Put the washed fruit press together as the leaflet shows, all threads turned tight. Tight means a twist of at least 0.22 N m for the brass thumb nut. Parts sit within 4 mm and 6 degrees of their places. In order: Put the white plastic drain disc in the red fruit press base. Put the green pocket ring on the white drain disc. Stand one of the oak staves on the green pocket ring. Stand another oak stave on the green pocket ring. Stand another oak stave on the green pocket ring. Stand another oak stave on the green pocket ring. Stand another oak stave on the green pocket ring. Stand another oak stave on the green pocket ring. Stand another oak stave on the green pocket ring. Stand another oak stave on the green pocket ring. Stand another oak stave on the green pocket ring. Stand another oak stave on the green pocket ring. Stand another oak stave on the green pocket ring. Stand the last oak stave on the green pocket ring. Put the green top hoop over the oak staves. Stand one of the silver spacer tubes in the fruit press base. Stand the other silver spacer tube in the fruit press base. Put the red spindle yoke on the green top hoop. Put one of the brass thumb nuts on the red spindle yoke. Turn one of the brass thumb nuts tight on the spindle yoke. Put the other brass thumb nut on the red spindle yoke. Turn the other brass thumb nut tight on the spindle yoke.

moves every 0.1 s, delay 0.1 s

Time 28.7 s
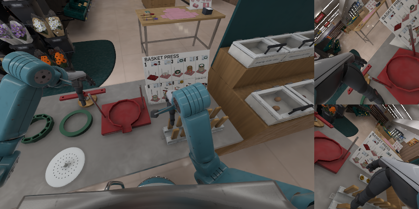C553 R514600320500600500495500600096t515488623i524605624m506606625e545606260 L424592338500600500505500400096t515512623i524395624m506394625e391583264 E497553

hold
L498494497
L495488493501501500500t500498501i500506501m500503500
L491487486t500492501i500511501m500508500
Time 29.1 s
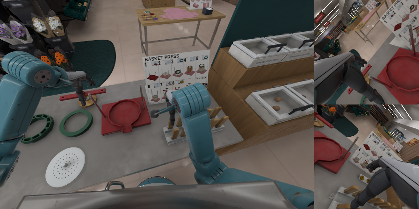C553 R514600320500600500495500600096t515488623i524605624m506606625e544606260 L423590337500600500505500400096t515512623i524395624m506394625e390582263 E497553

L487492479t500488501i500514501m500512500
L483501474500501500500t500487501i500512500m500512500
L481510471i500511500m500512500
L480517471500501500500t500495499i500511500m500512500
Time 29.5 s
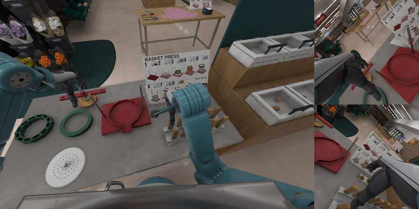C553 R514600320500600500495500600096t515488623i524605624m506606625e544606260 L417588328500600501503501400075t515499626i524411626m506407625e383581252 E497553

L480520472t500497498i500511500m500512500
L480522473t500493499i500511500m500512500
L481524473500500500500t500489500i500512500m500512500
L482525474t500489500i500506500m500511500
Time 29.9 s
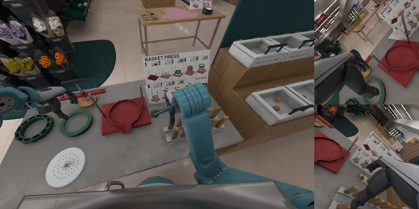C553 R514600320500600500495500600096t515488623i524605624m506606625e544606260 L409597317500600502503502400055t515493624i524424626m506421625e380583231 E497553

L483526474500501500500t500489500i500505500m500505500
L484526474t500489500m500504500
L484526473t500498499i500503499m500502499
L484526473500500501500t501489498i499507498m500508498
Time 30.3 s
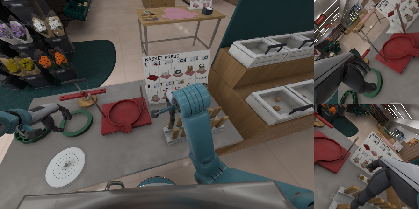C553 R514600320500600500495500600096t515488623i524605624m506606625e544606260 L402608306501600502502502400034t515479625i524431626m506430625e385585212 E497553

L485527472t500497500i500499500m500501500
L487527472t500493499i500502500m500502500
L488527473500500500500t501485497i499505499m500505498e523501465
L489528473t499501501i500498501m500498501
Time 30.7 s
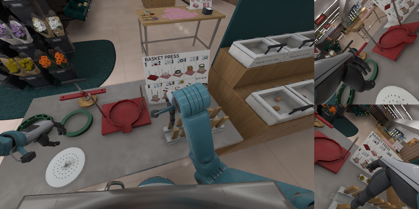C553 R514600320500600500495500600096t515488623i524605624m506606625e544606260 L396619294500600503501503400025t516473623i524433625m506433625e393586196 E497553

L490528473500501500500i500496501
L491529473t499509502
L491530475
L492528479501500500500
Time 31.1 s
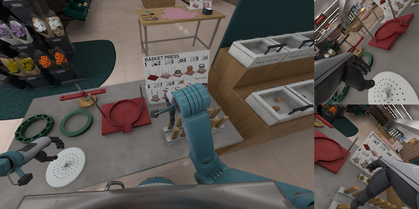C553 R514600320500600500495500600096t515488623i524605624m506606625e545606260 L391631283500600503500503400029t515475624i523431626m506431626e401583185 E497553

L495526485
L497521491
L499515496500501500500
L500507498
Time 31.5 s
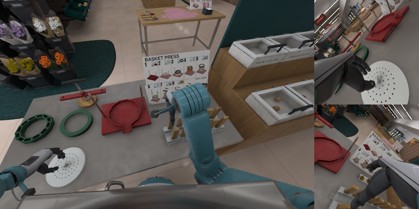C553 R514600320500600500495500600096t515488623i524605624m506606625e545606260 L389642277500600504500504400030t515475624i523431626m506431626e404583182 E497553

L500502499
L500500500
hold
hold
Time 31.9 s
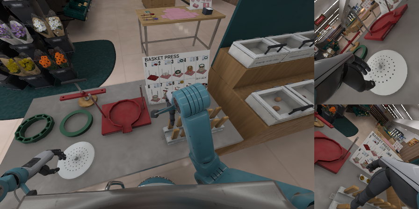C553 R514600320500600500495500600096t515488623i524605624m506606625e545606260 L389642277500600504499504400030t515475624i523431626m506431626e404583182 E497553

hold
L501498501
L502492502500502500500
L506485505500505501500
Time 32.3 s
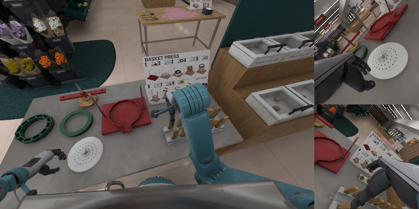C553 R514600320500600500495500600096t515488623i524605624m506606625e545606260 L390642277500600504499504400030t515475624i523431626m506431626e403582182 E497553

L514484512500508501500
L522488518500509500500
L526499520500509500500
L524510518500508500500
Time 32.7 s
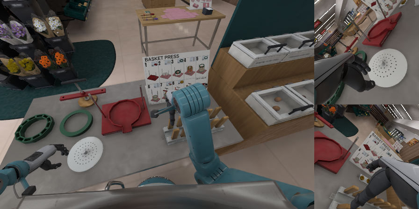C553 R514600320500600500495500600096t515488623i524605624m506606625e545606260 L396636283500600504488504401030t515475624i523431626m506431626e399583187 E497553

L515515512500507500500
L507514506500505500500
L502509502
hold
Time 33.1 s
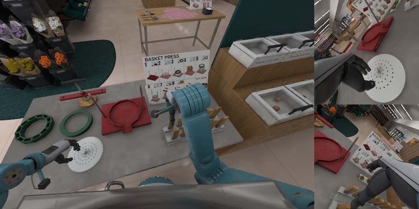C553 R514600320500600500495500600096t515488623i524605624m506606625e545606260 L402642287500600504479504402030t515475624i523431626m506431626e398586191 E497553

L500500500
hold
hold
L502492501
L506485504500500499500
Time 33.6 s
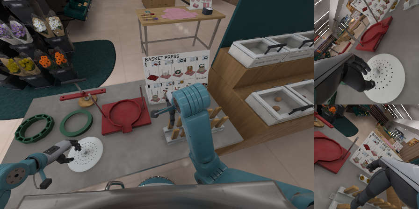C553 R514600320500600500495500600096t515488623i524605624m506606625e545606260 L402641287500600504479504402030t515475624i523431626m506431626e398586191 E497553

L511489509
L515498512
L512508509
L507513504
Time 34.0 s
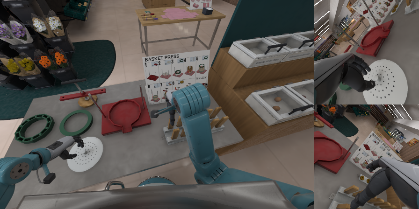C553 R514600320500600500495500600096t515488623i524605624m506606625e544606260 L408640291501600504479504402030t515475624i523431626m506431626e399589194 E497553

L503510501
L501504500
hold
hold
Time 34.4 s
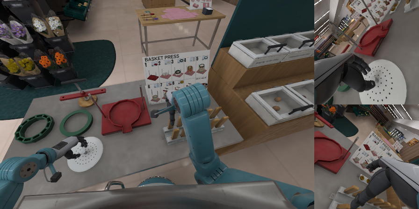C553 R514600320500600500495500600096t515488623i524605624m506606625e545606260 L408642291501600504479504402030t515475624i523431626m506431626e400590195 E497553

L500509500
L499517500t500497500i500504500m500503500
L499518500t500494500i500506500m500506500
L500515500i500506500
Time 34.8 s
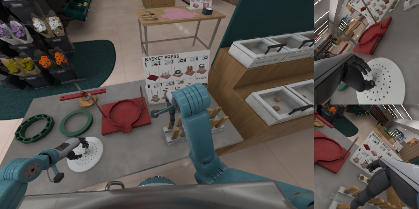C553 R514600320500600500495500600096t515488623i524605624m506606625e545606260 L408647291501600504479504402025t515473624i523434626m506434626e401591195 E497553

L500509500t500495500i500506500m500506500
Lt500496500i500506500m500506500e502503501
L500501500499500500500t500496500i500506500m500506500
Lt500501500i500507500m500506500
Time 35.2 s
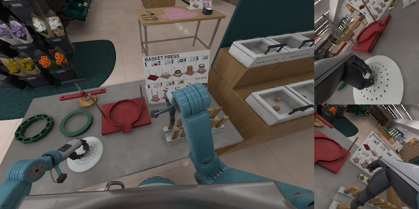C553 R514600320500600500495500600096t515488623i524605624m506606625e544606260 L408649291501600503479504402013t515468625i524440626m506441626e401592196 E497553

L500500500t500497499i500503499m500502499
Lt501490497i499505498m500504498
Lt502481494i499506497m500506496
L500498500t502480493i498508496m500507496
L501488501i498509497m500508496
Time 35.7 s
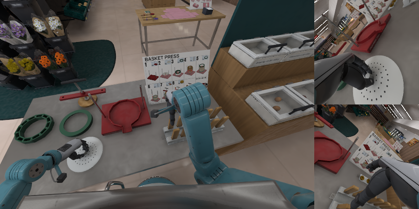C553 R514599320500600500495500600096t515488623i524605624m506606625e544606260 L408650291501600503479503402010t516467624i524442626m506442625e401592196 E497553

L505477503t501482494
L516468509500501500500
L528465516i498510496m499509496
L536469522500501500500
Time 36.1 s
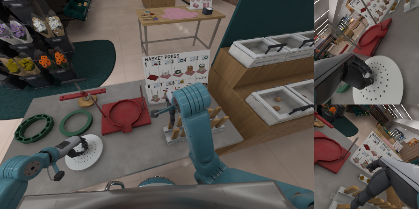C553 R514599320500600500495500600096t515488623i524605624m506606625e544606260 L413639294501600503478503402009t515466624i524442626m507442625e401593199 E497553

L541475525500501500500e512522534
L543480528e517524540
L544484530500501499500e520523545
L544489533
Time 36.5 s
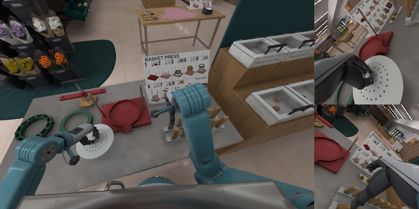C553 R514600320500600500495500600096t515488623i524605624m506606625e545606260 L430630305501600503478503403009t515466624i524442625m506442625e407603215 E497553

L542493535
L537496539501501500500
L531498544
L521501549
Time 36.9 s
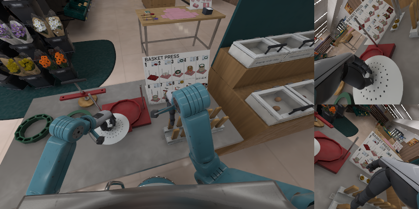C553 R514600320500600500495500600096t515488623i524605624m506606625e544606260 L446627320501600503477503403009t515466624i524442625m506442625e417608236 E497553

L512504552500501499500
L504510551500502500500
L500515545
L499518530
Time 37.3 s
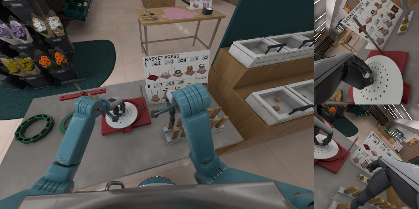C553 R514600320500600500495500600096t515488623i524605624m506606625e544606260 L451630341501600502475502403009t515466624i524442625m506442625e422606254 E497553

L499518516
L498513505
L499505501
L499501500501500499500
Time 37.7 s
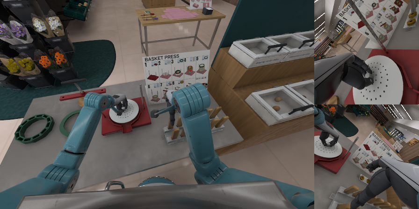C553 R514600320500600500495500600096t515488623i524605624m506606625e545606260 L451636348501600503475503403009t515466624i524442625m506442625e423605256 E497553

hold
hold
L500500499
L500501499
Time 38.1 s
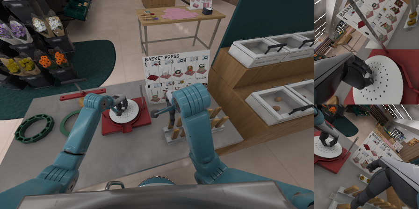C553 R514600320500600500495500600096t515488623i524605624m506606625e544606260 L451636348502600503475504403009t515466624i524442625m506442625e423605256 E497553

hold
L499502500
L500503500
L500504500
